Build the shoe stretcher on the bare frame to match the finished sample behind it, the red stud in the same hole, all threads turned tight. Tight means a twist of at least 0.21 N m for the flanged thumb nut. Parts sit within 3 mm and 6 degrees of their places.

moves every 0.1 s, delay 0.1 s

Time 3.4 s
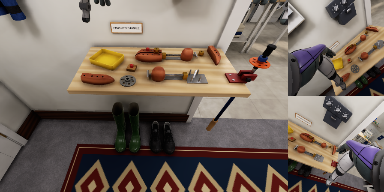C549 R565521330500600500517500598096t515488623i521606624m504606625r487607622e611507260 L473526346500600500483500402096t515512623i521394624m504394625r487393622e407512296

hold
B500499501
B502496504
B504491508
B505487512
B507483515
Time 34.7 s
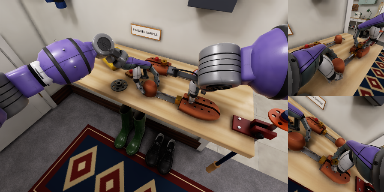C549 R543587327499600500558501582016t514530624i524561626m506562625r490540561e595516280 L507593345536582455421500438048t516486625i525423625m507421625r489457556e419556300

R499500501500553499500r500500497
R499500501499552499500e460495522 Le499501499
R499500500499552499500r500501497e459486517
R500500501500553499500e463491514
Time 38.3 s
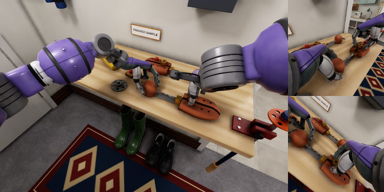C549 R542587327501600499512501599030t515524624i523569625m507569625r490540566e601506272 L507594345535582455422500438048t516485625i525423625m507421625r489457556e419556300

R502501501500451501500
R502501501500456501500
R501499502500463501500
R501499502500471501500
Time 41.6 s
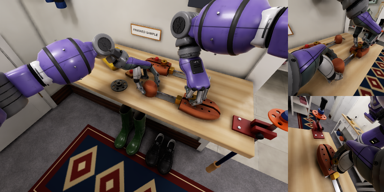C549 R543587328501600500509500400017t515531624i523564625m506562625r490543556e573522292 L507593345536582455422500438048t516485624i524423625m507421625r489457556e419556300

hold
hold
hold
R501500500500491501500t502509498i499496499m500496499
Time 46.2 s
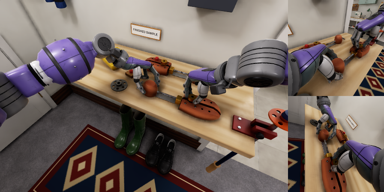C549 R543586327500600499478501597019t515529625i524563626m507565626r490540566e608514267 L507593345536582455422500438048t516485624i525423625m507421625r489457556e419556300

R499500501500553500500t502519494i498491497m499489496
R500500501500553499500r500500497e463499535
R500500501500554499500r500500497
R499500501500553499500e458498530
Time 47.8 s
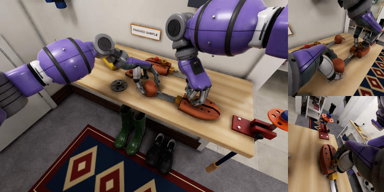C549 R543587328500600500527500404017t514532624i524563625m506564626r490542556e571523293 L507593345535582455422500438048t516485624i525423625m507421625r489457556e419556300

R500500501500531500500
R500499501500513500500
hold
R499500500
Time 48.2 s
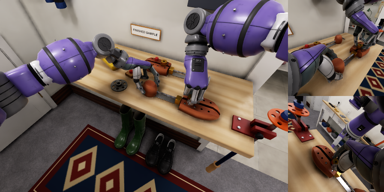C549 R543587328500600500489500401017t515532624i524563625m506564626r490542556e575524292 L507593346535582455422500438048t516485624i525423625m507421625r489457556e419556300

hold
hold
R500500501500489500500t501513496i499493498m500492497r500501500
R500500501500478500500t500504499i499498499m500497499r500501500
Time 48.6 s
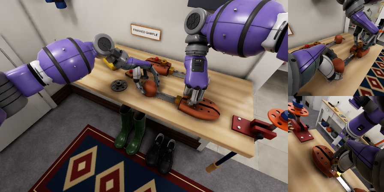C549 R543587328500600500495500400017t515531624i524563625m506564626r490543556e574524292 L507593346535582455422500438048t516485624i525423625m507421625r489457556e419556300

R500500501500465500500t500499500i500501500m500501500r500499500e485493505
R500500500500454500500t499499500i500501500m500501500r500499500
R500500500500449500500t499498500i500501500m500502500
R500500501500448500500t499498500i500502500m500502500
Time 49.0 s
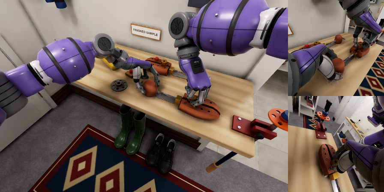C549 R543587328499600500553500415021t516529625i524565625m506566626r490542556e570521293 L507593345536582455422500438048t516485624i525423625m507421625r489457556e419556300

R499500500500447499500t499495500i500505500m500505500r500500501e501482497
R499500500500448499500m500503500r500499505
R499500500500448500500t500497500i500502500r500498506
R500500500500447501500r500498506
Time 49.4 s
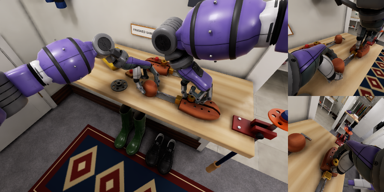C549 R542587328500600500597500476030t515524625i524569626m506569626r490541561e572514291 L507593346536582455422500438048t516485624i525423625m507421625r489457556e419556300

R500500500500448500500r500499505
R500500499500449500500
R500500499500448500500e528486483
R501500500500447500500
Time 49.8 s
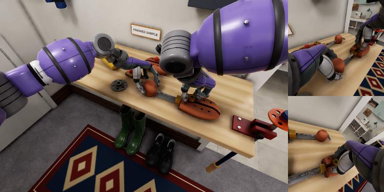C549 R542587328500600500586500551030t515524625i524569625m506569626r490540565e582508286 L507593345536582455422500438048t516485624i525423625m507421625r489457556e419556300

R501500500500448501500
R501500500500448501500e538497472
R501500500500449501500
R500500500500448501500r500500501
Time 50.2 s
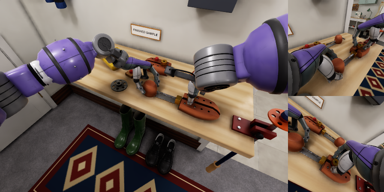C549 R542587328500600500527500596030t515524625i524569625m506569626r490540565e598506275 L507593346536582455422500438048t516485624i525423625m507421625r489457556e419556300

R501501500500448501500e534512469
R502501501500450500500
R502500501500458501500e515505483
R501499502500464501500e509504490
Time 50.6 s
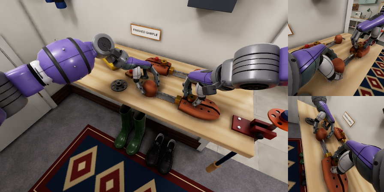C549 R542587327501600500457501590030t515524625i524569625m506569626r490540566e608509264 L507593346536582455422500438048t516485624i525423625m507421625r489457556e419556300

R501500502500475501500
R501500503500489501500 Lt500479496i498510499
R501500502
hold
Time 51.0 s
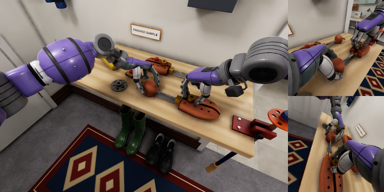C549 R543587328500600500438500578030t515524625i524569625m506569626r490540566e609509263 L507593346536582455422500438048t516485624i524422625m507421625r489457556e419556300

hold
R500500501500500500500
Rt500504500i500497500m500496499
R500500500t500506500i500495500m500494499
R501500500500502500500i500494500m501494500
R501500500500508500500t500502500i500494500m501495500e504508498
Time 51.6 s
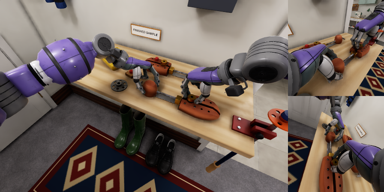C549 R543587328500600500438500578022t515528625i524565626m506565625r490540566e610509263 L507593346536582455422500438048t516485624i524423625m507421625r489457556e419556300

R500501500499515500500t500499500i500496500m501500500
R500502499499527500500t501508498i499497499m499497498r500500499e503517502
R500501499500538500500t502515496i498494498m499493497r500500497
R501500501500547500500t502519494i498491497m499490496
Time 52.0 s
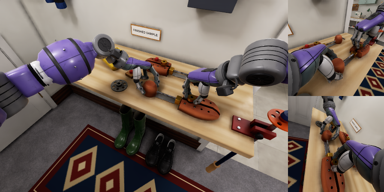C549 R543587327500600499464501593018t515530624i524563626m506565625r490540566e610515264 L507593346536582455422500438048t516485624i524422625m507421625r489457556e419556300

R500500501500551499500r500500497
R500500501500553499500i498490497m500489496r500500497e470500533
R500500501500553499500t500516495r500500497
R500500500500553499500r500500497e460497533
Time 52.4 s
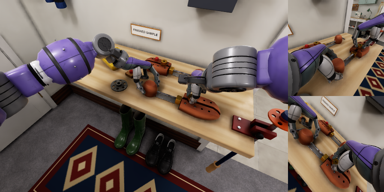C549 R543587328499600499536501593017t516531624i524562626m507564625r490540562e599517277 L507593345536582455422500438048t516485624i524422625m507421625r489457556e419556300

R500500500500553499500t501517494r500500497 Le500503499
R500500500500553499500e462500525
R500500500499552499500i499492497m499490496r500501498e460491520 Le500503500
R501500500499552499500e459483516
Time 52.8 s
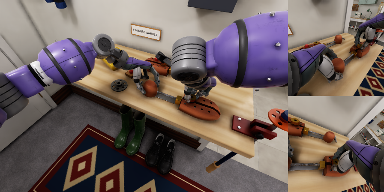C549 R542587327499600500591501541017t515531624i524561625m507564625r490540558e582515288 L507593345536582455421500438048t516485624i524422625m507421625r489457556e419556300

R501500501500552499500e462484512
R500500501500553500500r500501499
R500500501500552500500
R500500501500552500500e489514506
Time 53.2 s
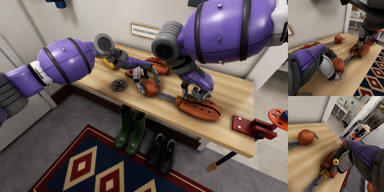C549 R543587328500600500594500466016t514531624i524561625m506564625r490541557e570514292 L507593345536582455421500438048t516485624i524422625m507421625r489457556e419556300

R500500501500553500500r500501499
R500500501500552500500
R500500501500552500500
R500500501500553500500
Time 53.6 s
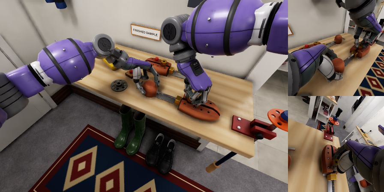C549 R543587328500600500544500410016t514531624i524561625m506564625r490542556e569521293 L507594346536582455421500438048t516485624i524422625m507421625r489457556e419556300

R500500501500549500500
R500500501500530500500
hold
hold
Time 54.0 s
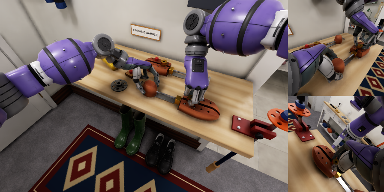C549 R543587328500600500489500401017t515531624i524561625m507564625r490543556e574523292 L507594346535582455422500438048t516485624i524423625m507421625r489457556e419556300

hold
R499500501500490500500t501509498i499496499m500494498
R499500501500478500500t499500500i500499500m500499500
R499500500501464500500t499499500i500501500m500501500e486491504
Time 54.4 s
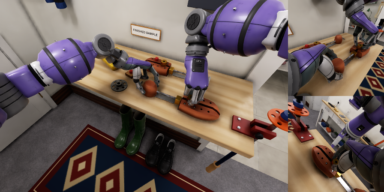C549 R543587328500600499497499400017t516531624i524562625m507564626r490543556e572523293 L507594346536582455422500438048t516485624i524423625m507421625r489457556e419556300

R499500500501453500500t499499500i500501500m500502500
R499500500500446500500t499498500i500502500m500503500
R500500500500447499500t499498500i500502500m500503500 Lt499479496
R500500501500446499500t499497499i500503499m500503499
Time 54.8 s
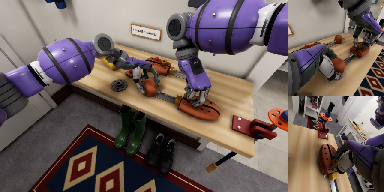C549 R543587328499600500560500420023t515528624i525565626m507567626r490543556e569518293 L507593345536582455422500438048t516485624i524422625m507421625r489457556e419556300

R500500500500447500500m500502500e506482495
R500500500500447500500t500498500i499503500r500498505
R501500500500447500500r500497506
R501500500500447500500r500498508
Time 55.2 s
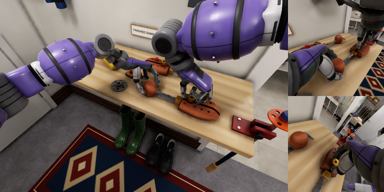C549 R542588328500600500599500486029t514525624i524568625m507569626r490541559e573511290 L507594346536582455422500438048t516485624i524422625m507421625r489457556e419557300

R500500499500449500500e523484486
R500500499500447500500r500501504
R500500500500447500500
R501499500500448501500r500500501e536493476
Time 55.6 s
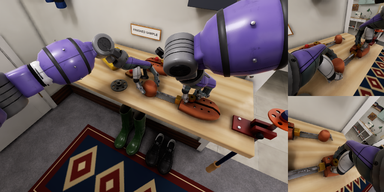C549 R543587327500600500581500559029t515525624i524569625m507569626r490540565e585505283 L507593345536582455422500438048t516485624i524422625m507421625r489457556e419556300

R500500500500448501500
R500501500500449501500e542507470
R501501500500449501500e543514467
R502500500500448501500e539519467
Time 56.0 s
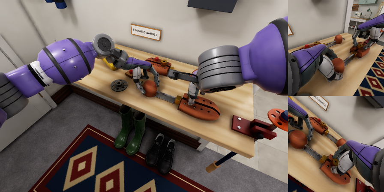C549 R542587327500600499517501598029t515525624i524569625m507569626r490540566e602507271 L507593346536582455422500438048t516485624i524422625m507421625r489457556e419556300

R502500501500451501500
R502501502500457501500e517508482
R502500502500464501500
R502500503500475501500
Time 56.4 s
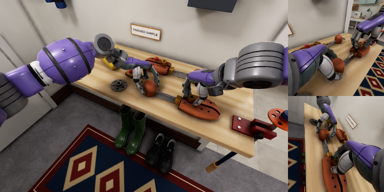C549 R543587327501600500451501587029t515525624i524569625m507569626r490540566e610510263 L507593345536582455422500438048t516485624i524422625m507421625r489457556e419556300

R501499503
R500500502500497501500
hold
hold
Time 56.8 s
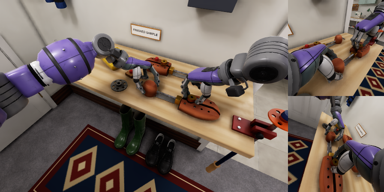C549 R543587327500600500437500578029t515525624i524569625m507569626r490540566e610510263 L507593345536582455422500438048t516485624i524422625m507421625r489457556e419556300

Ri500499500m500499499
R500500500500501500500t500504500i500495500m500494499
hold
R499500500500501499500t500504500i500495500
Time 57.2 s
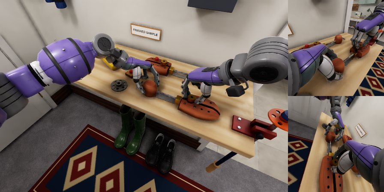C549 R543587327500600500438500579023t515528624i524566626m507565625r490540566e610510263 L507593345536582455422500438048t516485624i524422625m507421625r489457556e419556300

R499501500500502499500t500504500i500499500m500501500
R500501500500507500500
R500501499500514500500t501505499i500496499m500497499r500500499
R500501500499527500500t502512497i499492498m499493498r500500497e503514502
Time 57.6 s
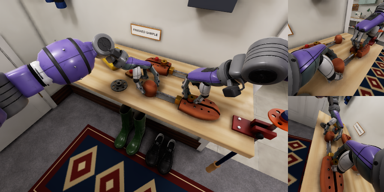C549 R543587327500600500447500585020t514530624i524565626m507566625r490540566e610510263 L507593346536582455422500438048t516485624i524422625m507421625r489457556e419556300

R499501500500540500500t503518494i498488497m499490497
R500500501501548500500r500500497
R499500501501552499500t503518494i498488496m500491497r500500497
R499500501500553499500e468499534
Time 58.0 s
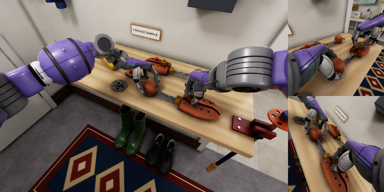C549 R542587327500600500509500600017t514531624i524563626m506563625r490540562e605515270 L507594346536582455422500438048t516485624i524422625m507421625r489457556e419556300

R500501501500554500500r500500497
R500500501500553500500e460499532
R500500501499553499500r500501497
R499500501499552499500e460501526
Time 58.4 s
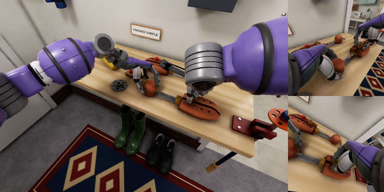C549 R542587328499600500576500565017t514531624i524563625m506563625r490540559e590516284 L507593345536582455422500438048t516485624i524422625m507421625r489457556e419556300

R499501500499552499500e459492520 Le501499500
R500501500499554499500t505519494r500501499e458484516
R500500500500550499500
R500500500500531500500t507517494i498491497m500493497r500501499
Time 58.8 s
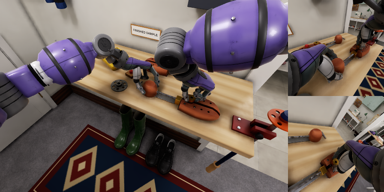C549 R543587328500600500600500495016t511531624i524562625m506563625r490542557e574513290 L507593345536582455422500438048t516485624i524422625m507421625r489457556e419556300

R500500500500512500500t508513496i498493498m500494498r499501499
Rt509514496m499493497
Rt510516495i498492498m499492497
R500500501499498500500t507513496i499493498m499494497
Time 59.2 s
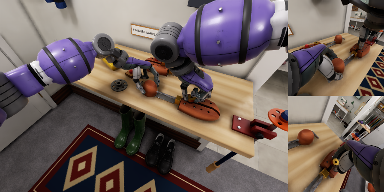C549 R542587327500600500599500485017t511531624i524562625m506563625r489543556e573514291 L507593346536582455422500438048t516485624i524422625m507421625r489457556e419556300

R500500501500490500500t502504499i500498499m500498499
R500500501500480500500t500499500i500501500m501501500
R500500501500465500500t500499500i500501500m501502500e515486491
R500500501500453500500t499498500i500501500m501502500
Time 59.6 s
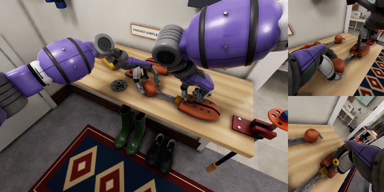C549 R542587328501600500599499515020t511529624i524564625m507565625r489543556e576511289 L507593345536582455422500438048t516485624i524422625m507421625r489457556e419556300

R500500500500448500500t499498500i500502500m500502500
R501500499499446501500t499496500i500504500m500504500
R501500499499446501500m500503500e538491474
R501500499500445501500t501498500i500503500r501499503
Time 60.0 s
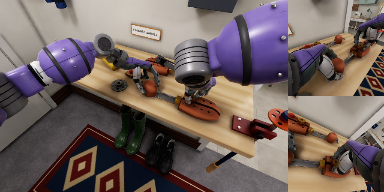C549 R542587327500600499561500580028t510525624i524567625m507569625r489543556e590506281 L507593346536582455422500438048t516485624i524422625m507421625r489457556e419556300

R500500499500445500500t503499500m499500500r501498506
R501500499500446501500t504500500r501498507e542510465
R501500500500448501500r500499506
R502501501500450501500
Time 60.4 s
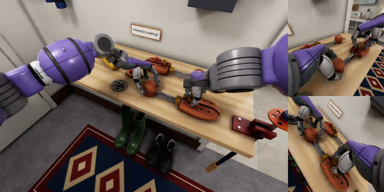C549 R542587327501600499485501599029t514525624i524569625m506569625r490540563e605508268 L507593346536582455422500438048t516485624i524423625m507421625r489457556e419556300

R501500502501468501500i499500500r500500502
R501499502501486501500t501500501
Rr500500501
hold
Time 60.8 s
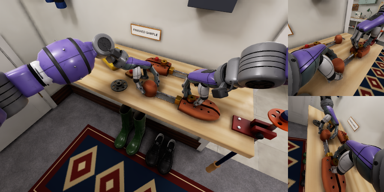C549 R543587327501600501457500590029t515525625i523569625m506569625r490540565e608507264 L507593346536582455422500438048t516485624i524422625m507421625r489457556e419556300

Rt500502500i500498500m500499500
R500500502499501501500t500506500i500495500m500495500
R500500503499501500500t500506500e499502502
R499500503499501500500t500506500i500495500m500495500e502507501
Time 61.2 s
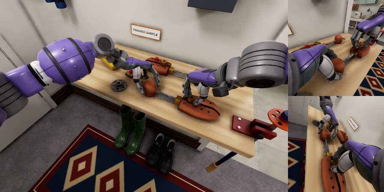C549 R543587327500600500458500591022t515528625i523565626m506565625r490541566e608507265 L507593346536582455422500438048t516485624i524422625m507421625r489457556e419556300

Rt500500499i500495500m500495500e503509500
R500501501500501500500t500501499i501500500m500495500
Rt501508498i500498499m500499499
R500500500500504500500t502523494i499491497m500494497r500500498
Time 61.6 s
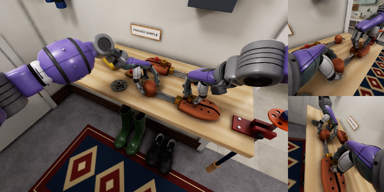C549 R543587328500600499459501591020t515527625i524563625m506562626r490541566e609510265 L507593346536582455422500438048t516485624i524422625m507421625r489457556e419556300

R500500500500508500500t503531490i498487496m499490495r500500497
R501500501500516500500t503530488i498487495m499488494
R501500501500524500500t504532486i497485494m499486493r500500497
R501500501500528500500t506532486i496483494m500485493r500500497
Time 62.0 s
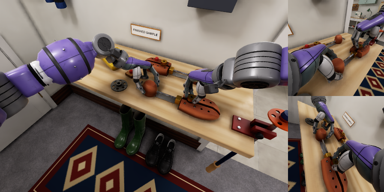C549 R543587328500600499480501598015t512532624i525562625m505562625r490541562e608511266 L507593346536582455422500438048t516485624i524422625m507421625r489457556e419556300

R501500501500529499500t508532486i496483494e486500516
R502500500500529499500t511534485i496482493m500483492r500500497
R502500499500530499500t513534484
R501500499500530499500t514534484r500501497e481496518
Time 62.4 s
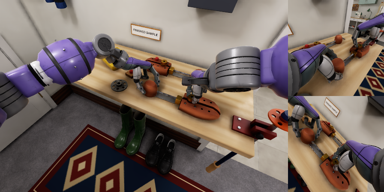C549 R543587327500600499522501598014t508533624i525561625m507562625r490541559e602512273 L507594345536582455422500438048t516485624i524422625m507421625r489457556e419556300

R501500499500528499500
R501500499500520500500
Rt516532485i495480492m499487494r500501499
hold
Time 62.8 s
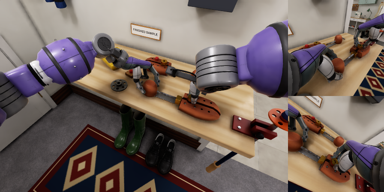C549 R543587327500600500548500588011t508535623i526562625m506559624r490542557e597511277 L507593345536582455422500438048t516485624i524422625m507421625r489457556e419556300

R500499501499501499500t518532485i494479491r500501499
hold
Rt518533484m500489494
Rt515529487i495481492m500491495
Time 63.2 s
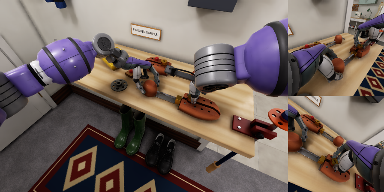C549 R543587327501600499548500588011t508534623i526562625m506558623r490543556e596511278 L507593345536582455422500438048t516485624i524422625m507421625r489457556e419556300

R500498500t508513496i497492497m500496498
R500497501t499500500i500501500m499500500
R500493501t500499500m500501500
R500488500t500499500i500501500m500501500
R499486500t501499500i500501500m500502500
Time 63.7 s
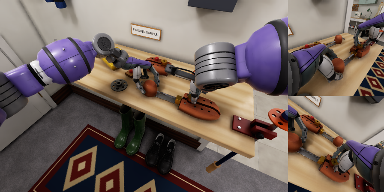C549 R543585327501600499548500588014t507532623i526564626m505559624r490543556e596509277 L507593345536582455422500438048t516485624i524422625m507421625r489457556e419556300

R500488500t502498500r500499502
R500490501t504498501i499500500m500502501r500499505
R500493500t505499501i498499500m501502501r500499505
Rt504499501i498499500m501502501r500499506
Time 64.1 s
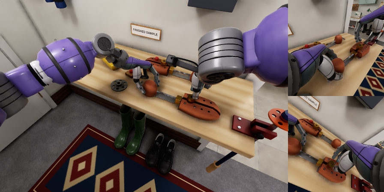C549 R543580327501600499548500588017t511530624i526564626m505561624r490542559e596507276 L507593345536582455422500438048t516485624i524422625m507421625r489457556e419556300

Rt503500500r500499505
Rr500499504
hold
R500499500t501500500r500500501 Lt499482497i499509499m499509498
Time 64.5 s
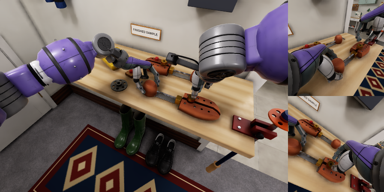C549 R543579327501600499548500587018t514530624i524564626m506563625r490540565e597507276 L507593345536582455422500438048t516485624i524422625m507421625r489457556e419556300

R504493498500499500500 Lt499493499i500504499m500504499
R510485496500497500500 Lt500501500i500499500m500499500
R517473492500495501500 Lt500501500
R522464488500494501500 L499502499t500502500i499498500m500498500
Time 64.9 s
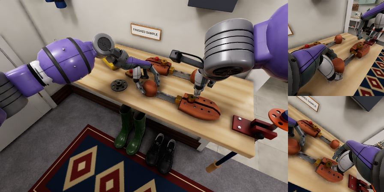C549 R546575326501600499546501589018t515530624i524563626m506563625r490540566e602504270 L507593345535582455422500438052t516487624i525421625m507420625r489457556e419556300

R526457486500493500500 L499492499t500502500i500498500m500498500
R527455485500493500500 L498479501501499501500t500504500i500496500m500496500
R527455485500493500500e526503461 L492472511505495505500t499509500i500491500m500491500r500502505
R526457486500493500500e523512467 L484474522511489510500t499510500i500489500m500490500r500501505
